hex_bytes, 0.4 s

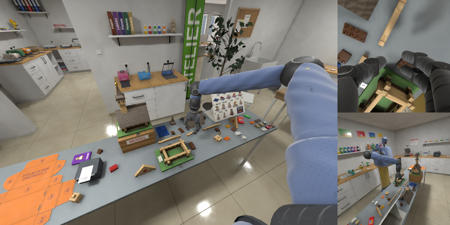R 180 661 634, 2 100 -3, 81 -3 -59, 27, tips 0 -26 176, 15 24 178, -15 24 178. Base. Camera 773, 0 61 79, 100 0 0

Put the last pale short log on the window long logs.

AF877691B7E17EBCB5D18800800800800800800800800800800800800
